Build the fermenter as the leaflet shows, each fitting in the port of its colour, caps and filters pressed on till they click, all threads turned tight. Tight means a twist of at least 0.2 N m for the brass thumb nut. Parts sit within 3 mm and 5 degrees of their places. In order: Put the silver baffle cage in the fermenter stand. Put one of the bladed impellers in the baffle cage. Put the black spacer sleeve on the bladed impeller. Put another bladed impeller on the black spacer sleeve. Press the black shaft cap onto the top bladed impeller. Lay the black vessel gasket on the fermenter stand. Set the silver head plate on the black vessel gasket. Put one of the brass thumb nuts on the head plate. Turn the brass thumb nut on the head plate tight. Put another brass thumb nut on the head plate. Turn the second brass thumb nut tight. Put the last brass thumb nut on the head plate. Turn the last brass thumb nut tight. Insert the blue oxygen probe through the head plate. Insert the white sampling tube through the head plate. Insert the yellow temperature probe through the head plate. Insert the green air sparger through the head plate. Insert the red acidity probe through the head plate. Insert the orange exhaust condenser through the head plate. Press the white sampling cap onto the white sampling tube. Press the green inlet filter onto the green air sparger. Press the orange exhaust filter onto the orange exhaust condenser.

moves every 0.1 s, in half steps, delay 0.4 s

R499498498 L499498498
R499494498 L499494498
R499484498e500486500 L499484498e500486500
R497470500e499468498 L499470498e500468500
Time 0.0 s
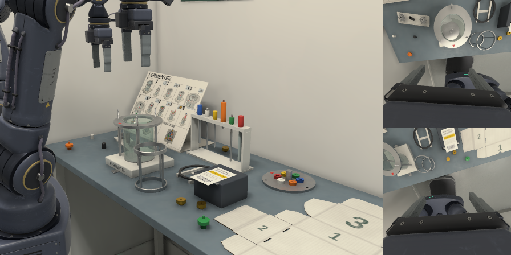C516 R465532503500600500549500413110e434495434 L426546579500600500549500413110e351496559

R497456500e500456500 L498456497e500456500
R498446497e501456502 L496446498e500456500
R499448498e501458502 L499446498e501458502
R499454498e501456502 L499452498e503456500
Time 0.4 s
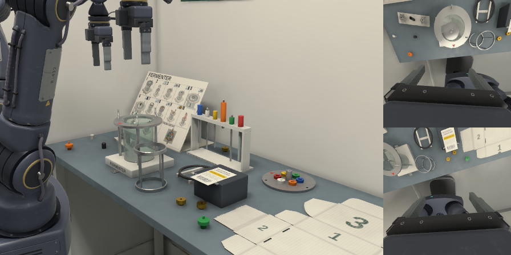C516 R465530503500600500549500413110e434495434 L426544579500600500549500413110e351496559

R499454498e500456500 L499456498e502456499
R498456497e500458500 L499456498e500458500
R498456497e500458500 L499456498e500458500
R499460498e500458500 L497460500e500458500
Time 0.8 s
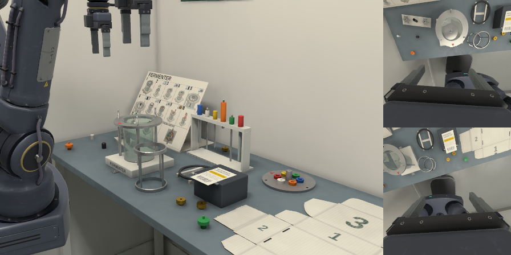C516 R465519503500600500549500413110e434486434 L426533579500600500549500413110e351486559

R499458498e500458500 L499458498e500458500
R497460500e500458500 L499460498e500458500
R499462498e499458498 L499462498e500458500
R499470498e499458496 L498470497e497458500
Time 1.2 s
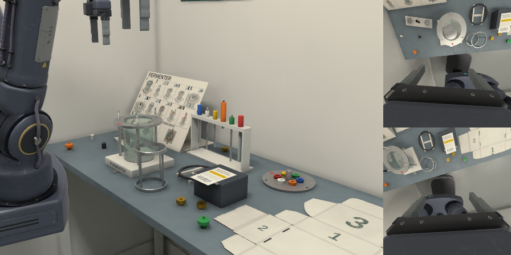C516 R465510503500600500549500413110e434477434 L426524579500600500549500413110e351477559

R498484497
L499494498
R499500498
hold
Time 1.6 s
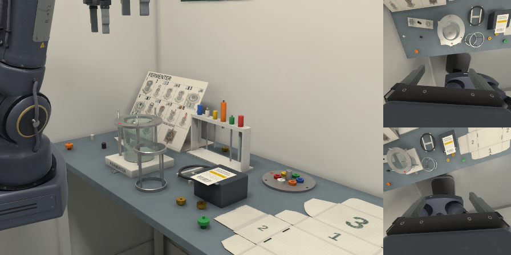C516 R465502503500600500549500413110e434467434 L426516579500600500549500413110e351468559

hold
R496482505500494500494 L497486502
R499468516500488500460 L496482512502500499491
R500472534502484499460 L498506528
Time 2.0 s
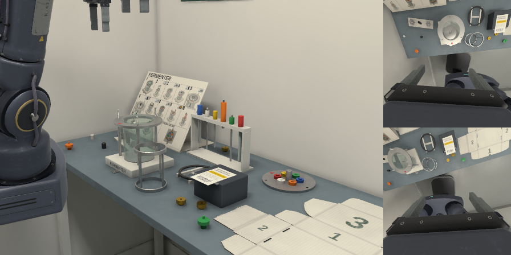C516 R465501503500600500549500413110e434465434 L426516579500600500549500413110e351465559

R501494550502482499460 L498540543500500500482
R501526556500480500500 L498564556
R501556553500478500500 L496576564500500500477
R501578546500474500500 L497580568
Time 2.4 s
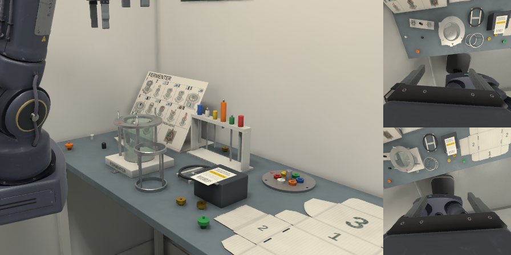C516 R465497505500600500553500415094e435465436 L426514581500600500549500413110e351465559

R501588539500470500500 L497580566502500499490
R502596533500470500500 L497580566
R502598530502472499500 L499580567500500500491
R501596529502472499500 L500578566
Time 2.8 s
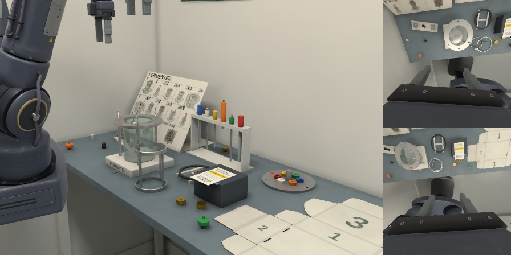C516 R466505517500600500566500425062e439466445 L426528594500600500549500413083e354466561

R499600530500472500500 L499580567502500499491
R499598530500474500500 L497580566
R501600529503474500500 L497580568502500499491
R501598529503474500500 L499580567
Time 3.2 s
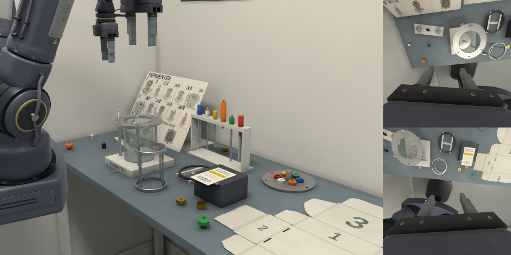C516 R466525524500600500580500440062e443467449 L426545608500600499549500413064e361467566

R501600529500472500500 L499580567500500500491
R502598530500472500500 L497580566
R501596529502474499500 L499578564502500499490
R501598529502474499500 L499580564
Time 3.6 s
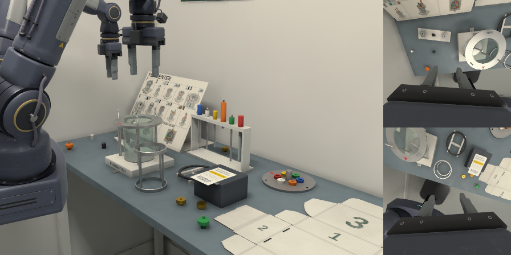C516 R466547531500600500590500457062e448470455 L426562623500600500549500413046e370472574

R501596529500474500500 L500580566
R501592526500476500500 L499580567
R501582522502478499500 L499578564
R499564513502482499500 L499578564
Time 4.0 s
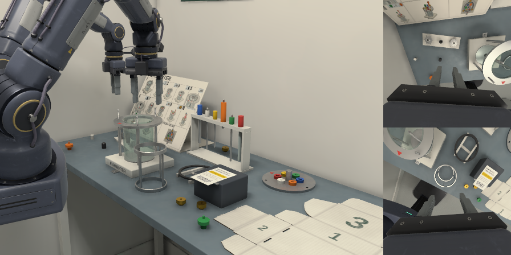C516 R467568538500600500597500476062e455476465 L426580637500600500548500412027e379481585

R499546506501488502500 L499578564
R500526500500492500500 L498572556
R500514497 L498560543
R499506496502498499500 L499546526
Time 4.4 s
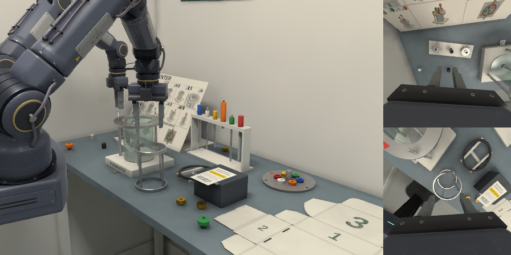C516 R467587544500600500600500493062e461485476 L426597652500600500548500412027e386495596

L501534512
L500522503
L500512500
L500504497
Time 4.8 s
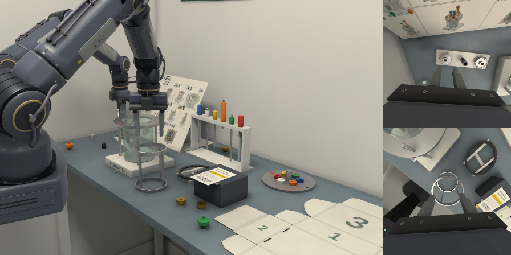C516 R467592544500600500600500498062e463489480 L426612663500600500548500412027e390511605

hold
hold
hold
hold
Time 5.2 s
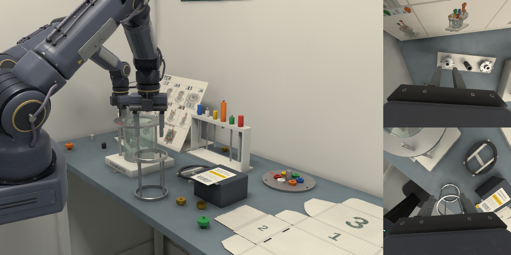C516 R467592544500600500600500498062e463489479 L426617664500600500548500412027e391516607

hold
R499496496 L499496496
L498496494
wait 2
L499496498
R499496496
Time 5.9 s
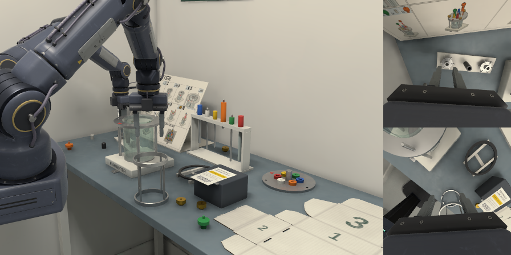C516 R467592544500600500600500498062e463489479 L426617664500600500548500413027e391516607

R499480488
R501464474
R504464443
R509474415e502470427
R510490407
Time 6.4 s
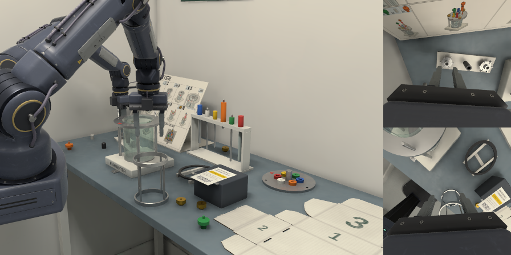C516 R467592544500600500600500498062e463488479 L426617664500600500548500412027e391516606

R509504415
R506522442
R502532469
R501530487
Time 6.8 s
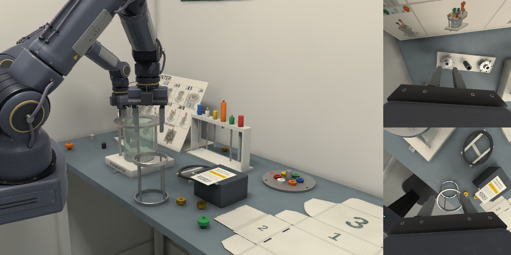C516 R469585531500600501600500498062e462483469 L426617663500600500548500412027e391516606

R498520494
hold
hold
hold
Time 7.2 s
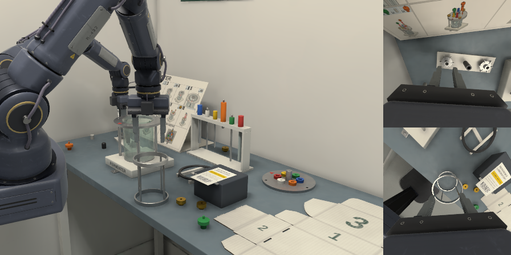C516 R470590521500600500600500498062e463481461 L426617664500600500548500413027e391516606

R500522500
R501544502
R501550502
R500542500
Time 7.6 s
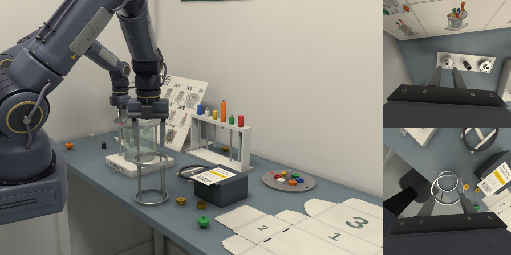C516 R470592521500600500600500498062e463482462 L426617664500600500548500412027e391516606

R498532497
R498518497500500500523
R500506497
hold
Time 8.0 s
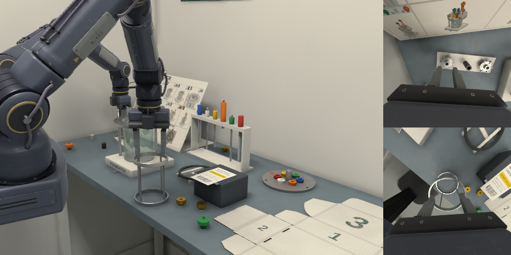C516 R470601521500600500600500498062e466485466 L426617664500600500548500412027e391516606

hold
hold
hold
R499496498
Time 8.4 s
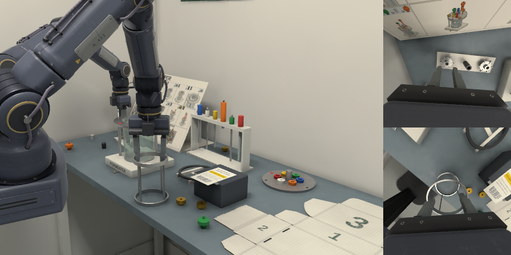C516 R470604521500600500600500498066e467487469 L426617664500600500548500412027e391516606

R499474498
R499444498500502500500
R497414502500504500500
R495396511500504500500
R493392522500504500500
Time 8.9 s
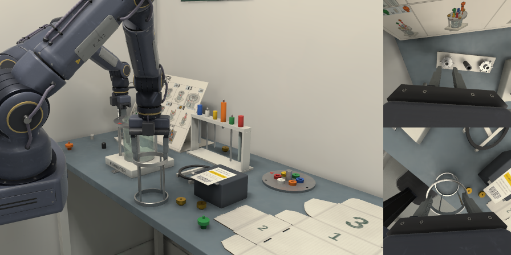C516 R470604521500600500600500498074e467487469 L426617664500600500548500412027e391516606

R490394534500506500500
R486402549
R482408562500504500500
R481420570500504500500
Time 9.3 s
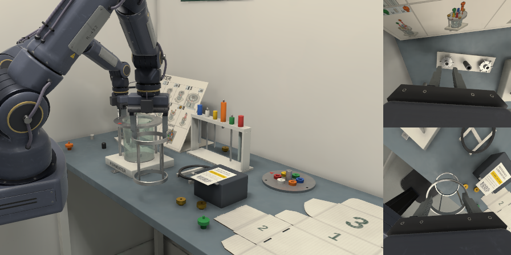C516 R469586523500600500600500496074e462480462 L426617663500600500548500412027e391516606

R480424578502506499500
R478430579502506499500
R477430582
R477432585500504500500
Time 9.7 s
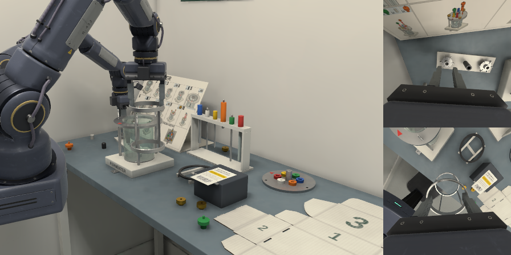C516 R467566534500600499600500493075e456476462 L426617664500600500548500412027e391516606

R475438586500506500500
R473450593503506500500
R475466596503504500500
R475494599502504499500
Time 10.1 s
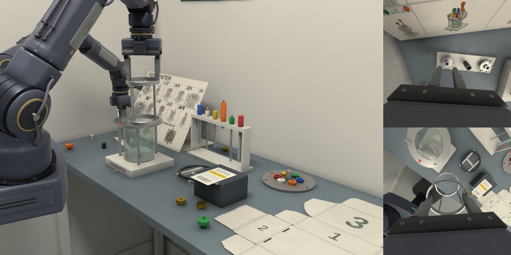C516 R462551552500600500599500489075e453478473 L426617664500600500548500412027e391516606

R475522596502506499500
R477548582502506499500
R484560563
R491558536502504499500
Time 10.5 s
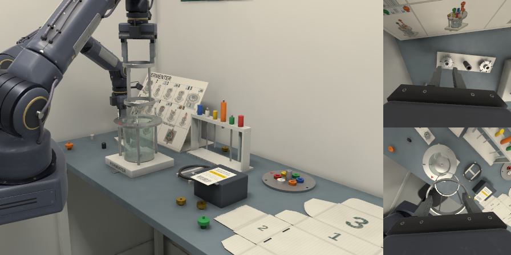C516 R457542572499600500599501486075e448485492 L426617664500600500548500412027e391516606

R496548515
R498530501
R500516497
R500504497
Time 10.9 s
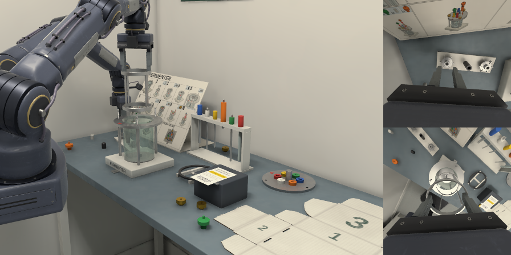C516 R453553589500600499598500483075e441501510 L426617664500600500548500412027e391516606

hold
R498498497
hold
hold
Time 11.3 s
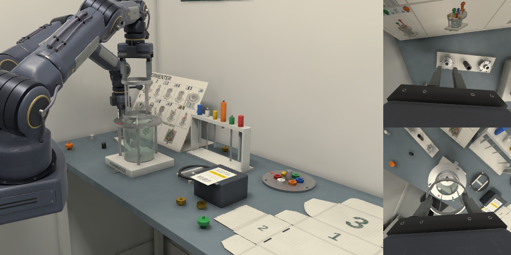C516 R453559590500600500598500481075e441504512 L426617664500600500548500412027e391516606

hold
R498496494
hold
hold
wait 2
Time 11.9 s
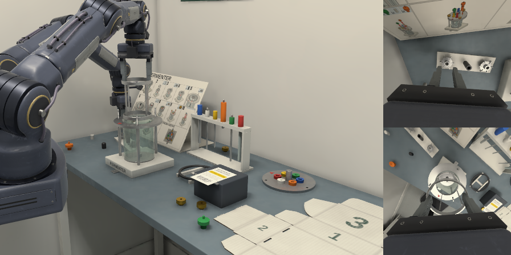C516 R452559590500600500598500481075e441504512 L426617664500600500548500412027e391516606

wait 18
R500500497
R502502499
R502506499
R500506497
R499508496
R499508496
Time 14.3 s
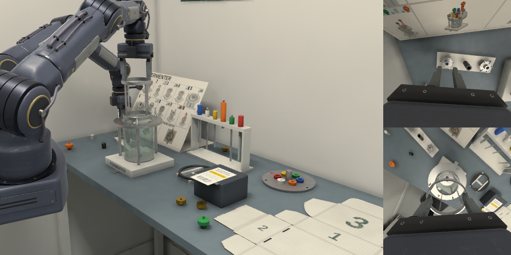C516 R452559590500600500598500481075e441504512 L426617664500600500548500412027e391516606

R499508496
R498508497
hold
hold
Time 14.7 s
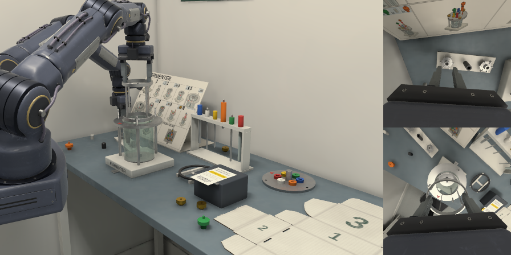C516 R453561590500600500598500481075e441504512 L426617664500600500548500412027e391516606

hold
hold
R499498496
hold
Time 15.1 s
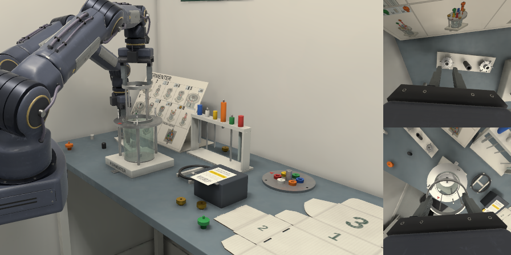C516 R453563590500600500598500481075e441505512 L426617664500600500548500412027e391516606

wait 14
R499516496 L499518498
R499536496 L499538498
R499558496e518518502 L499546498
R500568497 L499536498
R498574497 L498524497
R499572496 L498514497500500500473
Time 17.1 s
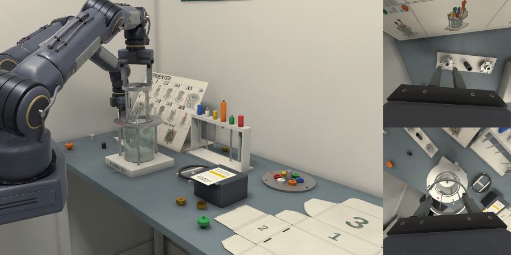C516 R453565590500600500598500481075e442505512 L425619664500600500548500412027e391517607

R498568497 L500504497
R499566496 L500500497500498500500
R499552496
R499534496
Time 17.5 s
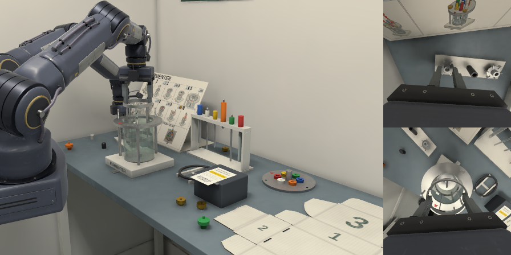C516 R453580590500600500598500481075e445508512 L425627664500600500548500412027e392522608

R498520497
R499512498500500500490 L498492497
L499470498
R499498496 L501446494500502500500
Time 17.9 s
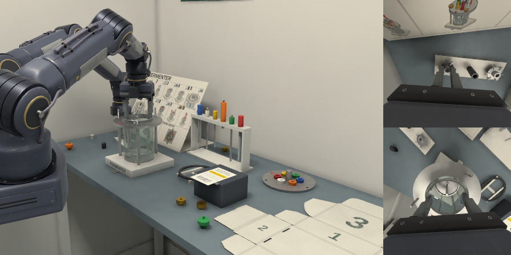C516 R453593590500600500598500481075e447513514 L426627664500600500549500413016e392523608

L507428475
L515420455500504500500
L523420435501504502500
R499494498 L528424422501504502500
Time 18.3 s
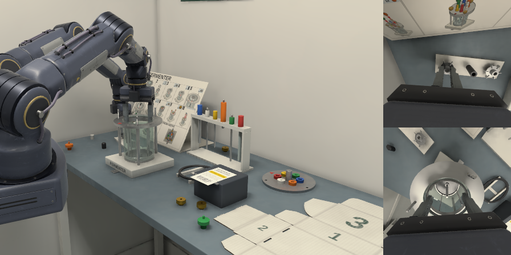C516 R453596590500600500598500481073e447515515 L426624664500600500549500413015e392521608

R499474498 L530430415500504500500
R499450496 L530432415
R504434485 L531428412498504501500
R510430469 L530428410498504501500
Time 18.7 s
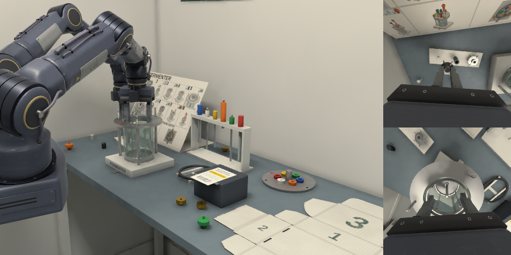C516 R453595590500600500598500481065e447515515 L429608654500600500547500412015e391507602

R524438444 L530430410500504500500
R533446422 L531430409500504500500
R540456408 L533434408500506500500
R541464405 L533442405
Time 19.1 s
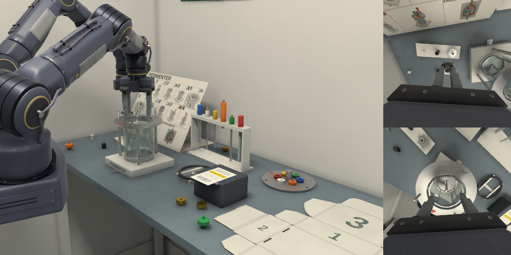C516 R453585589500600500598500481065e447510513 L436594636500600500544500410015e390491591

R541474402e537452417 L534454402498504501500
R541482399 L536466399498504501500
R543488398 L537486400499504498500
R543492398 L533508408499504498500
